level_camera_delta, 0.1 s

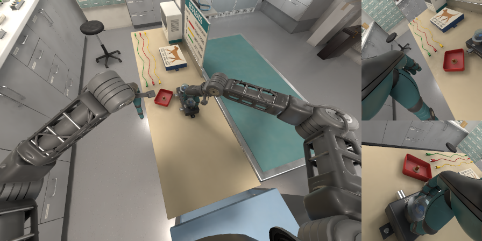R 57 560 408, 0 100 0, -78 0 63, 52, tips 15 13 124, 24 81 126, 6 80 126, -10 40 59. L -171 410 290, 0 100 0, 29 0 -96, 96, tips 15 12 123, 21 -106 124, 4 -106 125, -13 -107 122. Camera 623, 0 89 46, 100 0 0

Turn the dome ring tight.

R499499499500542500486t502507499i499494499m500494499r500501499 L500500500500500500500
